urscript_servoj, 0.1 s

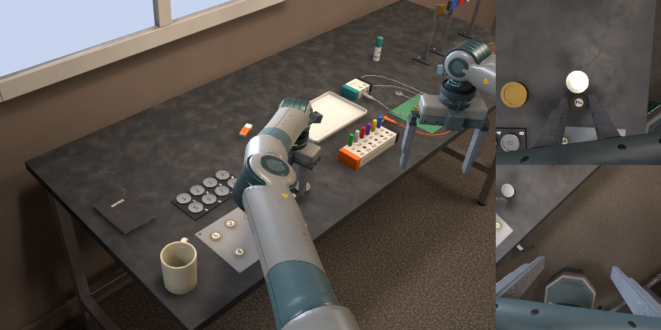R joints 108 4 -94 57 -73 97 -127, 711 11 251, 0 0 -100, 0 -100 0, 128. L joints 94 23 -112 39 110 -72 -17, 843 316 34, 12 -7 -99, -50 -87 0, 39. Torso joints 665. Camera -273 350 994, 78 7 -63, 11 -99 3
servoj([1.8863, 0.0697, -1.6466, 0.9874, -1.2815, 1.6983, -2.2164]) # right
rq_move(0) # right
servoj([1.6346, 0.4068, -1.9507, 0.6855, 1.9242, -1.2603, -0.2894]) # left
rq_move(176) # left
set_torso([0.665])

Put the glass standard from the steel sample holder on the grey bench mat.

servoj([1.6143, 0.4110, -1.9419, 0.6837, 1.9214, -1.2411, -0.3040]) # left
